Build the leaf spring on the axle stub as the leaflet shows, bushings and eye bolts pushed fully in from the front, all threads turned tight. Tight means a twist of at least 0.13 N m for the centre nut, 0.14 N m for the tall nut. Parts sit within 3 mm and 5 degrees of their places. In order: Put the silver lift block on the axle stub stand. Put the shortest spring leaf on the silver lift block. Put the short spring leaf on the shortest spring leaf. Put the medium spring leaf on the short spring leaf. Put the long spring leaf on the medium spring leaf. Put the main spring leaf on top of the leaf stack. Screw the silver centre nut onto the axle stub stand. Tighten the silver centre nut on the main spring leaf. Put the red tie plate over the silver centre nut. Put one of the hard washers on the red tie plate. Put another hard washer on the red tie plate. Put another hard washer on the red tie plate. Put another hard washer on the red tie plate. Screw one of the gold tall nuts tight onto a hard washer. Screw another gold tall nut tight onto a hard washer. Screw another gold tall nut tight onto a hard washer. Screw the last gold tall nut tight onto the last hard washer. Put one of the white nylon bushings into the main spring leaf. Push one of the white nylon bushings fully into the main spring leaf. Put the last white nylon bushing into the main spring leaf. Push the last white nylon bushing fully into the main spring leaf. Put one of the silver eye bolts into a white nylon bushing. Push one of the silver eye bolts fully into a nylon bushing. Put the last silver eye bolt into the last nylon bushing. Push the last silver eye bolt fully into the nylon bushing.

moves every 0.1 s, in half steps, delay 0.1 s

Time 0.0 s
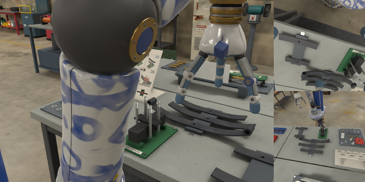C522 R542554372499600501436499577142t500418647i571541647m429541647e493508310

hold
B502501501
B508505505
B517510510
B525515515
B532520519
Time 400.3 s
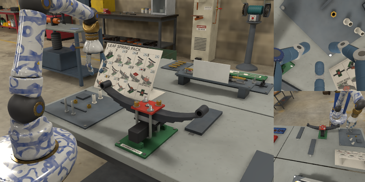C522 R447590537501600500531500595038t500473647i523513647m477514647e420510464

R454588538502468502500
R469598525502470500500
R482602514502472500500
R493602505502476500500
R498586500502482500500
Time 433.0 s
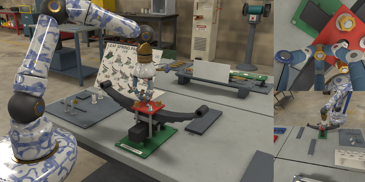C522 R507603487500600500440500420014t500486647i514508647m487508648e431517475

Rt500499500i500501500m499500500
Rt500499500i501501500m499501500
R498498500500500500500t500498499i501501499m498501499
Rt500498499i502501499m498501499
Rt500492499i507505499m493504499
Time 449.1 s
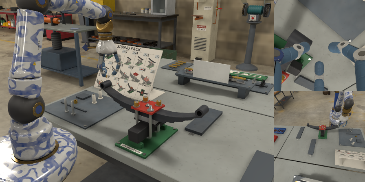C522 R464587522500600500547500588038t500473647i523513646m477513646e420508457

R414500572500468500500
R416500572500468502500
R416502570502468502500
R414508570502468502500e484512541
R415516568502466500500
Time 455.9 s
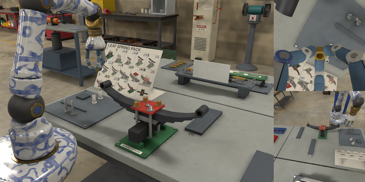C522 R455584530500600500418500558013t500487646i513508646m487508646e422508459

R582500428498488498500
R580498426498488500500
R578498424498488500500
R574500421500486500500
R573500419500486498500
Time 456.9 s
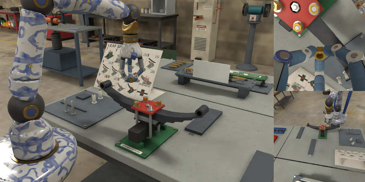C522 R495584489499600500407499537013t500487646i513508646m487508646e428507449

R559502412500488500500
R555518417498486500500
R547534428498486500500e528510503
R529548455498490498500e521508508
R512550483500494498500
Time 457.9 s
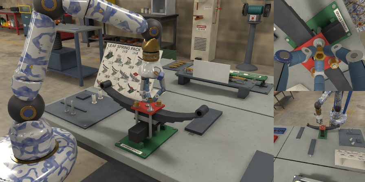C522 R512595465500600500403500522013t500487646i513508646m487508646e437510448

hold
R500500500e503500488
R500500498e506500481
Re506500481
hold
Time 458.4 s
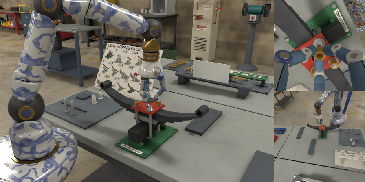C522 R512595465500600500403500522013t500487646i513508646m487508646e437510446

hold
hold
R500504500500490500500
R500508502500482500500
R500510502500476500500
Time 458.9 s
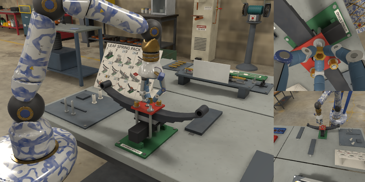C522 R512596465500600500402500518013t500487646i513508646m487508646e437510445

R500512502500474500500
R500510502500478502500
R500508502500484502500
R502512500
R500516500
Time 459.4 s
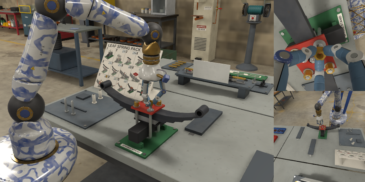C522 R512598466499600500400499500013t500487646i513508646m487508646e439510445

R500518500
R500516500
R500510500
hold
hold
R498504502500544500500t500513493i483489490m516490490
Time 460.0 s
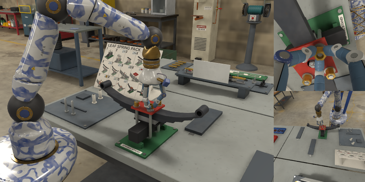C522 R512602465500600500400500500013t500487646i513508646m487508646e440511445

R498504502500590500500t500512494i485490491m515491491
R498504502500610500500i485491491m513491492
R500504502500612500500t500512495i485493492m512492493
R500504502500614500500t500511495
R498504502500614500500i486493493m511492494
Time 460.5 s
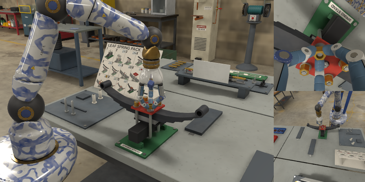C522 R512602465500600500423500564013t500486646i514507646m488508645e439511447

R498504502498614500500
R500504502498614500500i487494493
R500504502500614500500
R500504502500612500500
R500504504500612500500
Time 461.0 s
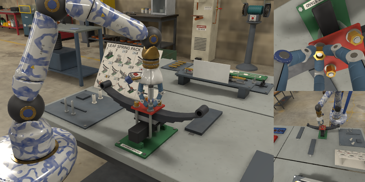C522 R512602465500600500515500599014t500486646i513507646m487507646e438511449

R500502504500614500500
R500502502500614500500
R500502502500614498500
R500502502500614498500
R500502502500612500500
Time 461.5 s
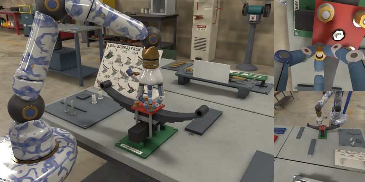C522 R511602465500600500592500540014t500486646i513507646m487507646e437511452

R500502502500612500500
R500502502500614498500
R500502502500614498500
R500502502500614500500
R500502502500614500500
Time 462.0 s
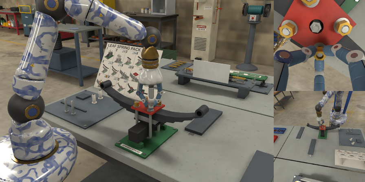C522 R511602465500600500582500443014t500486646i513508646m487508646e437511455

R500500502498612498500
R500500500498612498500
R500500500500614498500
R498500500500614498500
R498500500500612500500e499502512
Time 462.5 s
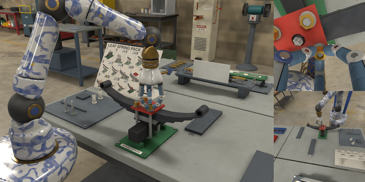C522 R512602466500600500494500400014t500487646i514508646m487508646e436512459

R498500502500612500500
R498500500500604500500t500508496i490495495m508494495
R498498502500566500500t500503499i496498499m503498499
R498498502500518500500t500499500i500501500m499500500
R498498500500460500500t500499500i500501500m498500500
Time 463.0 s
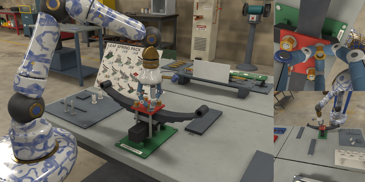C522 R512602466500600500419500442015t500486646i515507646m488508646e436513463

R498498500500414500500t500499500i501501500m498501500
R498500500500392500500t500498499i501501499m498501500
R498500500500388502500t500494499i505502499m495503500
R500500500500388502500t500493499i506503499
R502500500500390500500m496502500
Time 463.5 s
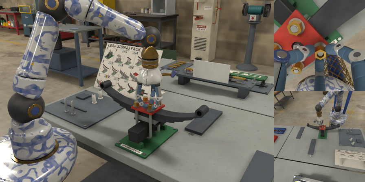C522 R511602466500600500475500403022t500482646i518510646m484510646e436512459

R500500500500390500500t500498501i501501501
R500500500500390502500
R500500500500390502500
R500500500500388502500m499500501
R500500500502388502500
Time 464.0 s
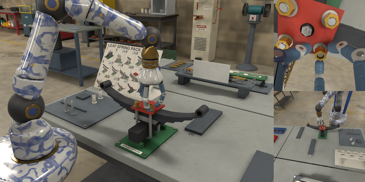C522 R511602466500600499568499427031t500477647i521512647m481512646e437511455

R500500498502390502500
R500500498500390500500
R500500500500390500500
R500500500500390502500
R500500500502390502500
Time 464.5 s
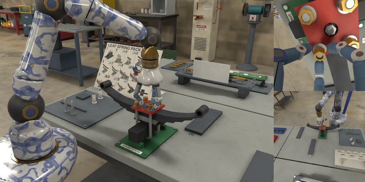C522 R511602466501600500598499519031t500477647i521512647m480512647e437510451

R500500500502390502500
R500498500500388500500
R500500500500388500500
R500500500500390500500
R500500500500390502500
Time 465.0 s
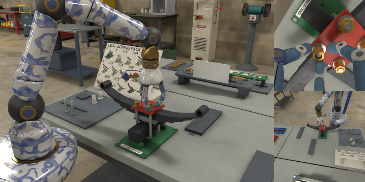C522 R511602466500600500536500593031t500477647i521512647m480512647e438510449

R500500500500390502500
R500500500502390500500
R500500500502388500500t500503500i497498500m503498500
R500500498500388500500t500506500i495497500m505497500
R500500500500396500500m506497500
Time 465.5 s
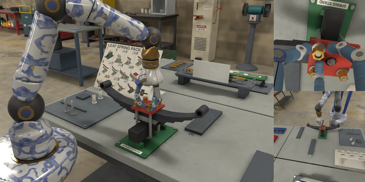C522 R511602466500600500441500581030t500477647i520512647m480511647e439510446

R500500500500434500500t500506500i495497500m506497500
Rt500506500i495497500m506497500
Rt500500499i495497499m506497499
Ri495497499m501499499
R498500500500508500500t500507497i494497497m506496496
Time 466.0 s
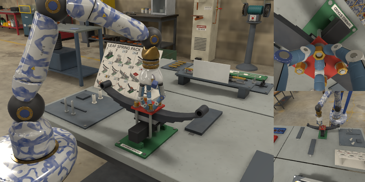C522 R511602466500600500410500543016t500483648i514508647m487508648e439510445

R500500500500544500500t500512496i490495495m511494494
R500500500500584500500m511494494
R500498500500606500500t500511496i490494494m512493494
R498498500500612500500t500511495i488493493m513492493
R498500500500612500500t500513494i487493492m514491492
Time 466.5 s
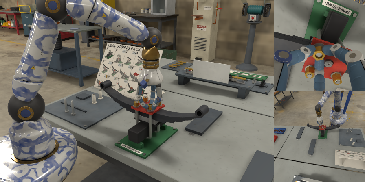C522 R511602466500600500441500581014t500484647i513507647m488508647e439510446

R498500502500610500500i487492492m515490491
R498498502498610500500
R498498502498612500500
R498500500500612500500
R498498500500610498500
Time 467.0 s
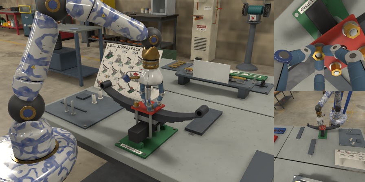C522 R512602466500600500538500593014t500484647i512507646m487507647e438510449

R498498502500610500500
R498498502500610500500
R498498502500612500500
R498498502500612498500
R498498502500610498500
